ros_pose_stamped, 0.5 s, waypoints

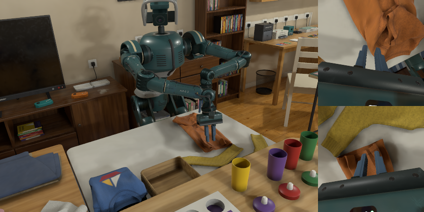R 600 -71 812, 24 -9 -97, -29 -96 2, 19. L 357 62 823, 1 -15 -99, -68 -73 10, 20. Base. Camera 1445 -756 1496, -81 41 -42, 47 88 -6
right_pose: {position: {x: 0.6005, y: -0.0713, z: 0.8123}, orientation: {x: 0.981, y: -0.142, z: 0.127, w: 0.027}}
right_gripper: {position: 0.0190}
left_pose: {position: {x: 0.3571, y: 0.0622, z: 0.8226}, orientation: {x: 0.930, y: -0.361, z: 0.034, w: 0.068}}
left_gripper: {position: 0.0195}
base: {forward: 0.0000, left: 0.0000, turn_left: 0.000}

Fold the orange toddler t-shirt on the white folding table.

right_pose: {position: {x: 0.5908, y: -0.0896, z: 0.8449}, orientation: {x: 0.962, y: -0.257, z: 0.094, w: -0.013}}
right_gripper: {position: 0.0250}
left_pose: {position: {x: 0.3770, y: 0.1000, z: 0.8568}, orientation: {x: 0.895, y: -0.438, z: 0.041, w: 0.072}}
left_gripper: {position: 0.0255}
